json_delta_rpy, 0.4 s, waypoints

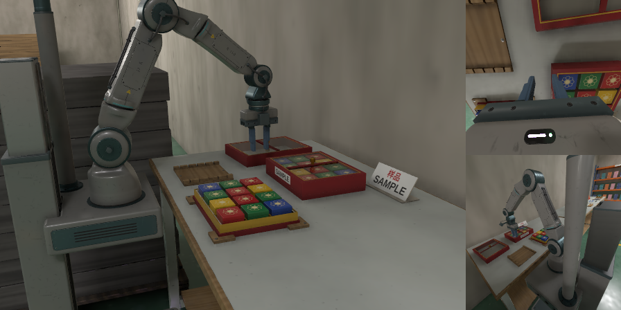R 517 21 96, 1 0 -100, 100 4 1, 34. Base. Camera 21 -1240 453, 29 92 -27, 95 -31 -3

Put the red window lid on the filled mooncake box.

{"arm": {"position": {"x": 48.2, "y": 91.5, "z": 2.2}, "rotation": {"roll": 0.0, "pitch": 0.1, "yaw": 0.8}}}
